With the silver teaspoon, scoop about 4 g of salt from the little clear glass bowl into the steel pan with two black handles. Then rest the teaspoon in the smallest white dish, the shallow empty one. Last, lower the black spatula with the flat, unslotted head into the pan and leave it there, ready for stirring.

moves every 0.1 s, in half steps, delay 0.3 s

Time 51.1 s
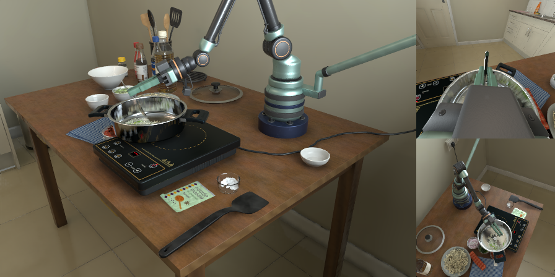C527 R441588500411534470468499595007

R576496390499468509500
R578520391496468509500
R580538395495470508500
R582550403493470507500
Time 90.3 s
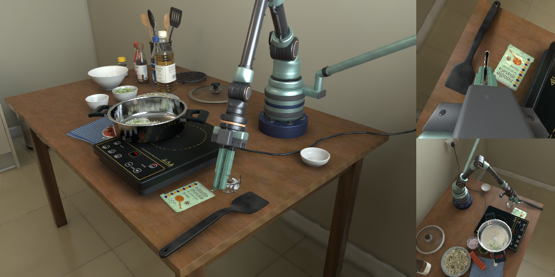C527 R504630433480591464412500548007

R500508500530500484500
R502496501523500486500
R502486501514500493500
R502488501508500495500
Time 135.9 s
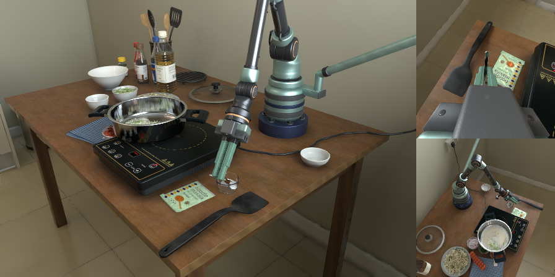C527 R503626435469578445413500550007

R498516496530500484500
R499516497530500484500
R498516499531500482500
R500514500531500482500
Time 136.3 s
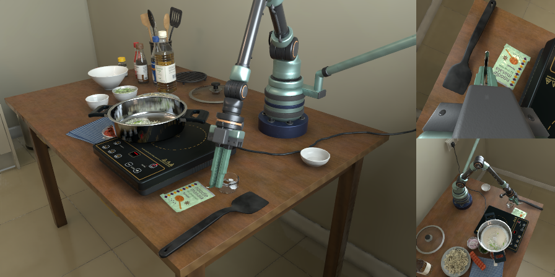C527 R502630434480592465413500549007

R500512500528500482500
R502510501528500482500
R502504501527500484500
R500492500519500489500
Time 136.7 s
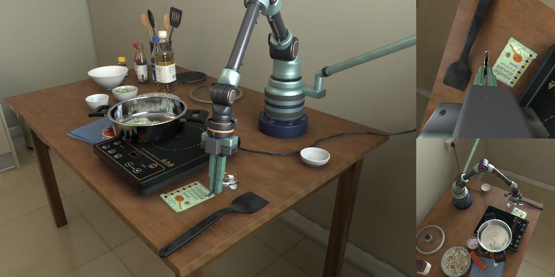C527 R502633433493599487413500549007

R498482496510500495500
R498486496504500498500
hold
hold
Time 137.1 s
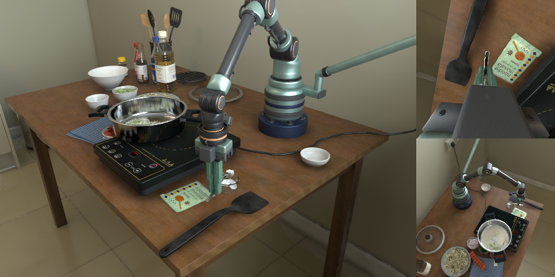C527 R501631433501600502413500549007

hold
hold
hold
hold
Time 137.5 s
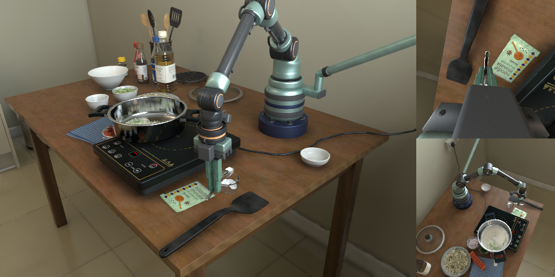C527 R501631433502600503413500549007

R489492510500504500500
R480484520500506500500
R466476535500512500500
R452466545500516500500
R440458556500518500500
R434456562500520500500
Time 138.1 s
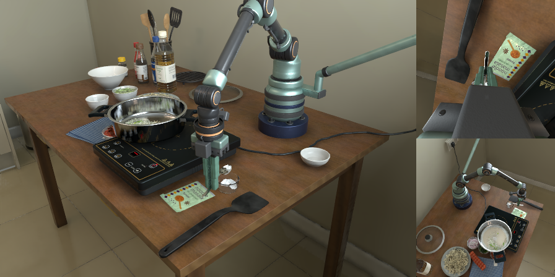C527 R498629436502600503415500552007

R435456563500522500500
R434454565500522500500
R433456564500522500500
R431458562500524500500
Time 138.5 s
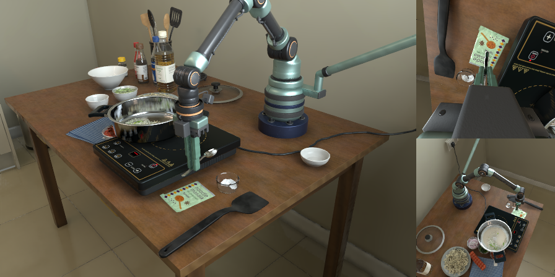C527 R485620448502600502423500564007

R431462565500524500500
R430464567499522502500
R431468570499522502500
R431474570499522502500
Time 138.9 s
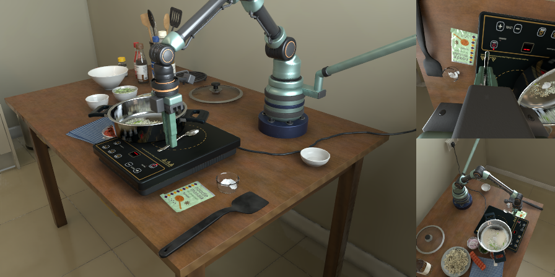C527 R470610462502600502436500577007

R429480573499522502500
R430484571499522502500
R429492573499522502500
R429498573499520502500
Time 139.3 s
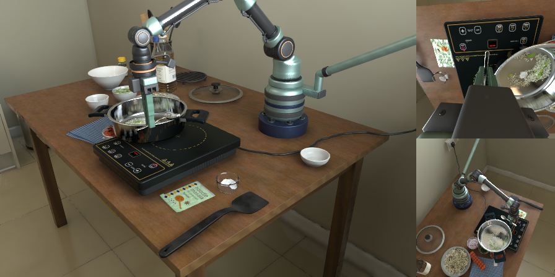C527 R454603478501600501450500587007

R431502574499520502500
R432504572500520504500
R441504562497516512500
R452502548494512520500
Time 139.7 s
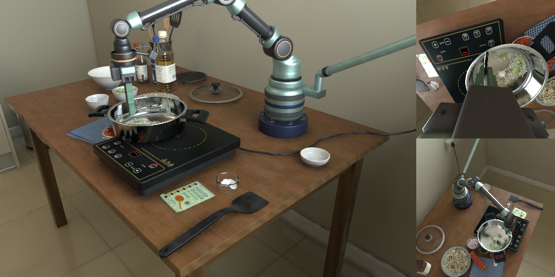C527 R438602494500600500465500594007

R471496526493506529500
R487492508492502538500
R497488501491500544500
R504486500489500546500
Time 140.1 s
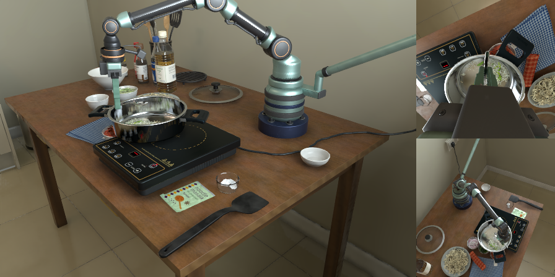C527 R426602506489599497476500597007

R511486502490500548500
R513484501488500552500
R517482504487500553500
R521482504487500553500
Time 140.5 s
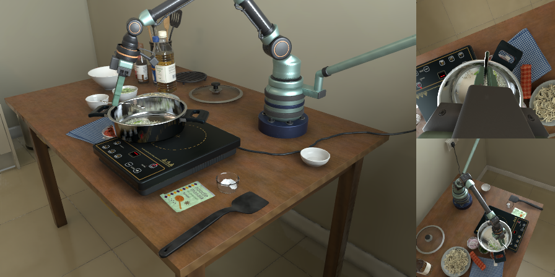C527 R426600507457590489476500597007

R524484506487500553500
R526484505490500548500
R524486506491500544500
R517488504492500531500
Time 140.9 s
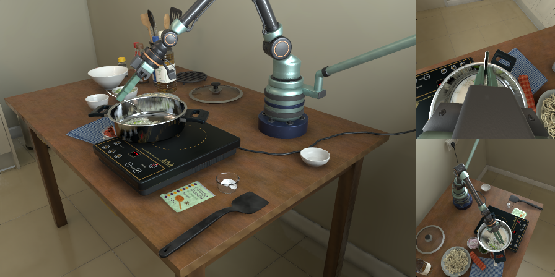C527 R430596508425563481476500597007

R511492502495500518500
R504496500498500511500
hold
hold
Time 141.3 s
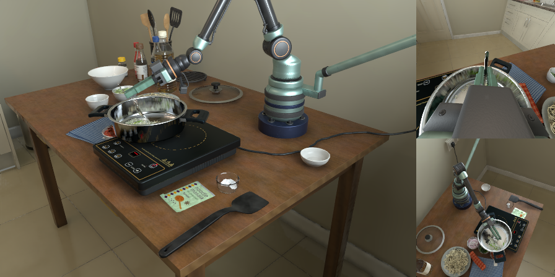C527 R435593509411539478476500597007

hold
hold
hold
hold
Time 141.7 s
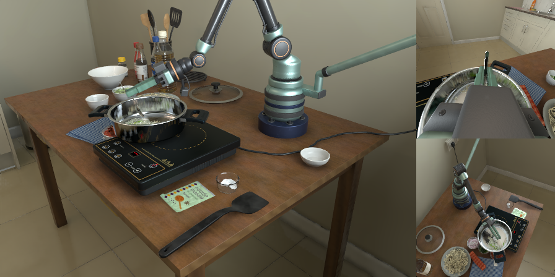C527 R435593509410536477476500597007

hold
hold
hold
hold
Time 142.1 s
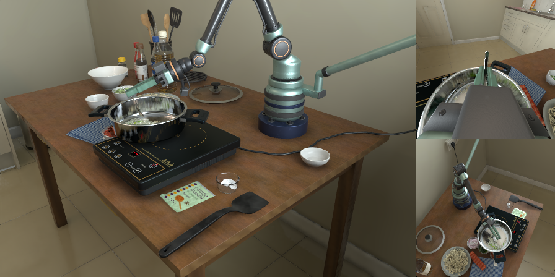C527 R435593509410536477476500597007

hold
hold
hold
R507492485500496500500
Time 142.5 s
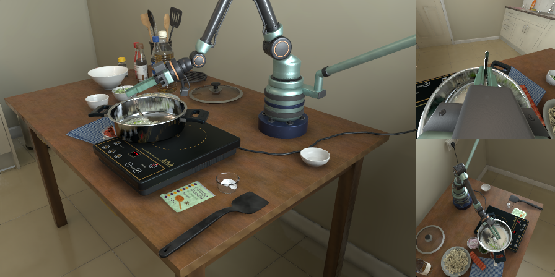C527 R435593509410536477476500597007

R516484468501492503500
R530472446500486504500
R543462426501480506500
R556458410501476506500
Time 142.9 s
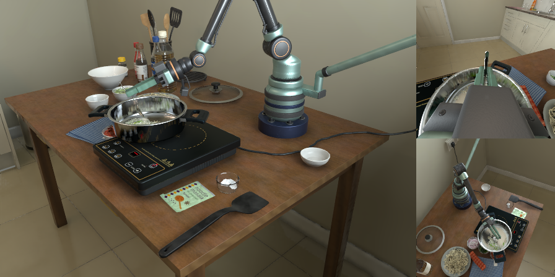C527 R436592507410536476474500597007

R566462398500472507500
R572476392499470509500
R576496390497470508500
R580518392495470508500
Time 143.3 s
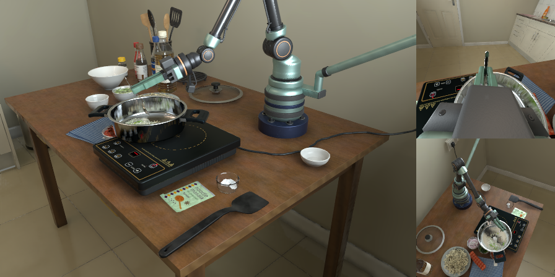C527 R446584490413532462460498591007

R584536397495470508500
R585548405493470507500
R589556415494472506500
R596558422492472505500
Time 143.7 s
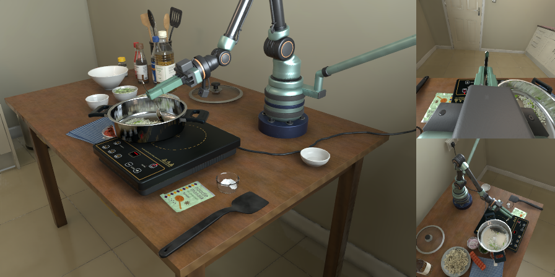C527 R463585468422526443441496580007

R601556429492472505500
R607552441493472503500
R610548452493472500500
R597546468495476497500
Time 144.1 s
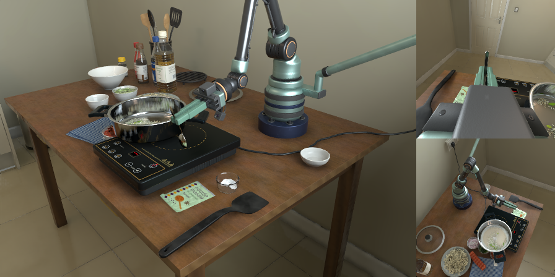C527 R482596451434519427426497567007

R573546483498484496500
R537550491497492493500
R509552494495498492500
R498540499497502493500
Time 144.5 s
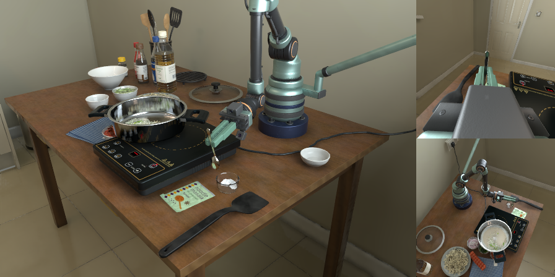C527 R503606443448516416415500553007

R497526501
R497512501
hold
R500500500
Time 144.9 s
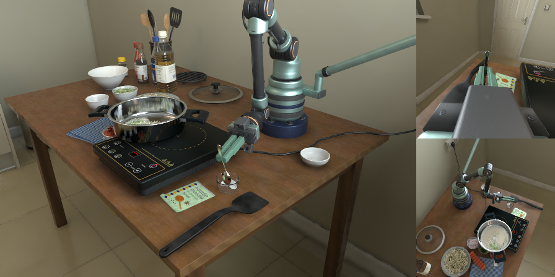C527 R506616442450516415414505551007

hold
hold
hold
R494500494496502495500
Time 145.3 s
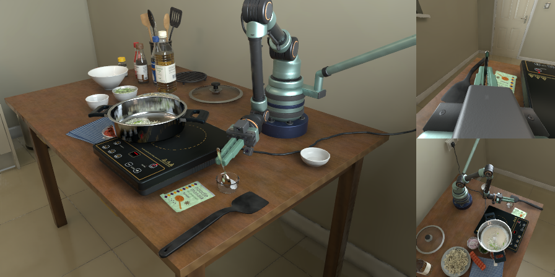C527 R505617442450516415414505551007

R488500490493504488500
R485502490491504485500
R486504496490506479500
R488508507485510471500
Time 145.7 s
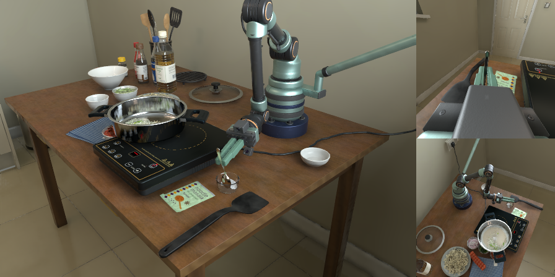C527 R505617441450516415415508552007

R490510515482512465500
R491512521484512466500
R494510520490510472500
R502506516504504486500
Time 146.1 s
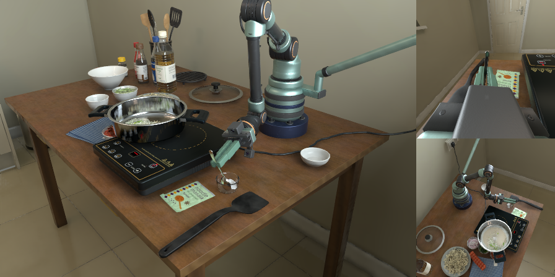C527 R502618441448517416421529555007

R511500509519496503500
R517496499527488517500
R520494491530484527500
R518496488534482529500
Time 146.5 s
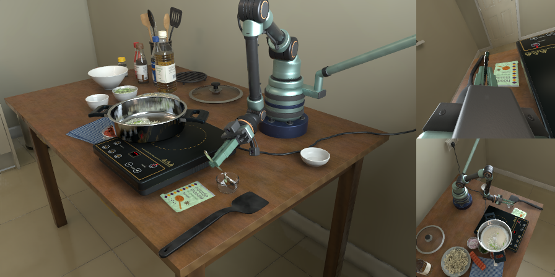C527 R501620445447524419430542558007

R514500485536480526500
R504506483533486512500
R495512482531492496500
R493514481529496488500
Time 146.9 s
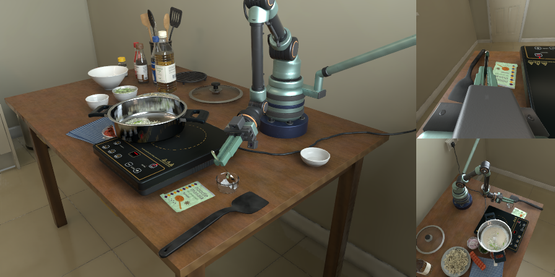C527 R505619444452534419418514555007

R492514483529498485500
R491516485528500482500
R491518485528500482500
R492520487530500484500
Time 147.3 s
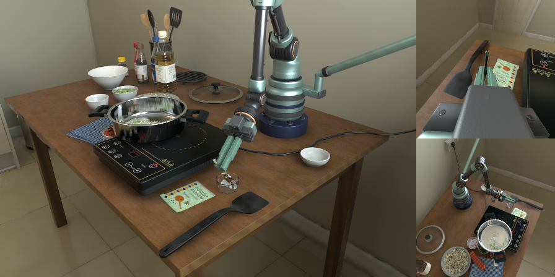C527 R504621440457553427415503552007

R493518488530498484500
R498518489531496485500
R499520490533494483500
R498520492533496483500
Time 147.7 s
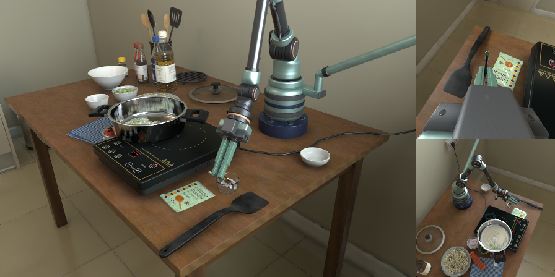C527 R502625436465573441415502552007

R499520494531498482500
R499518497531500482500
R499516497531500482500
R498514499531500482500
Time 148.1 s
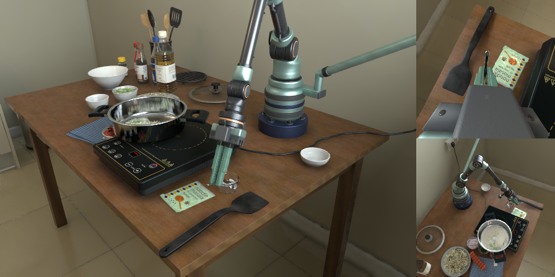C527 R502629434477589460413500550007

R500512500531500482500
R502510501531500482500
R502506501528500482500
R500492500519500489500
